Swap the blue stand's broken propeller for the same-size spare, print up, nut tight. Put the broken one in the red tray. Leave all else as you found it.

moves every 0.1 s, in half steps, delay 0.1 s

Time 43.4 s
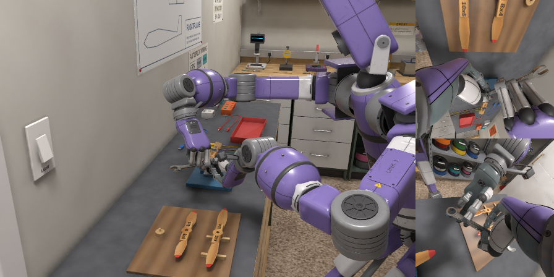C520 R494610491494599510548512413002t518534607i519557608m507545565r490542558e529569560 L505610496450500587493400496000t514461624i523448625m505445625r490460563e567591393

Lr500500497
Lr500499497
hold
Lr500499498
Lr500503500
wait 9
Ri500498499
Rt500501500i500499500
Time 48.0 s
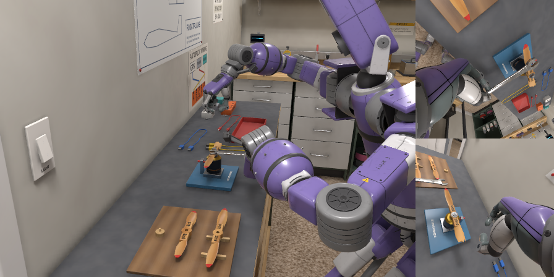C520 R509595572500600500412500453011t518528607i518565608m507544574r490540566e593563620 L536609512519504598504400504000t516460624i524447625m506447624r490462558e560591399

R513508542500524500500 L536510564507536505500
R505504521 L520516553507528503500
L503520540507520503500
L487522523504510501500
L478522511
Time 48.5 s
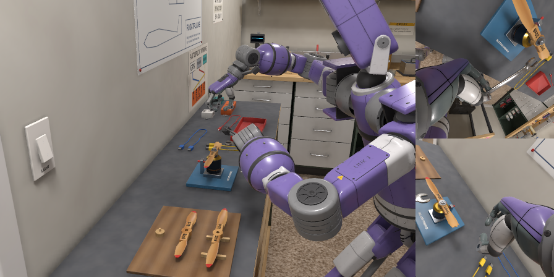C520 R512597582500600500405500470011t518528607i518565608m507544574r490540566e602562620 L544612527546501589508400497000t516460624i524447625m506447624r490462558e553596414

L484512501
hold
hold
hold
L498500500
L497502503498498500500
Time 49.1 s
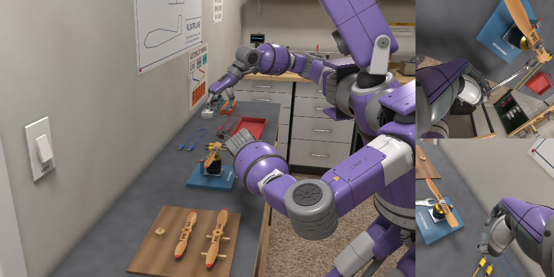C520 R512597582500600500405500470011t518528607i518565608m507544574r490540566e601562620 L541615528547500588508400496000t516460624i524447625m506447624r490462558e553598416

L497504503496496501500
L497504503
L496504501496498499500
L496504501496496499500
L496502501
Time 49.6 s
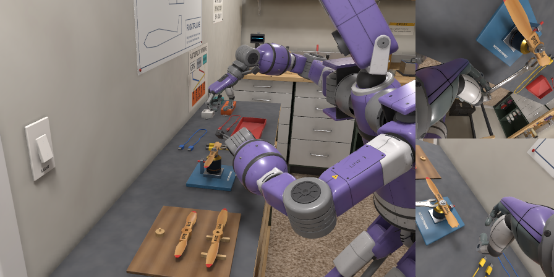C520 R512597582500600500405500470011t518528607i518565608m507544574r490540566e601562620 L540616528545503589508400499000t516460624i524447625m506447624r490462558e552597417

L495502503498498500500
L493502504498498500500
L490502502
L488502503
L488504503
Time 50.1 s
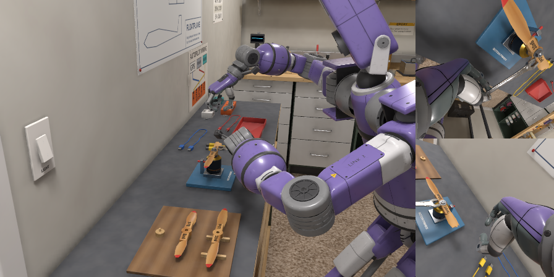C520 R512597582500600500405500470011t518528607i518565608m507544574r490540566e601562620 L538617529543504590508400501000t516460624i524447625m506447624r490462558e551597418

L490504502
L492504502
L492504502
L490504502
L488502503
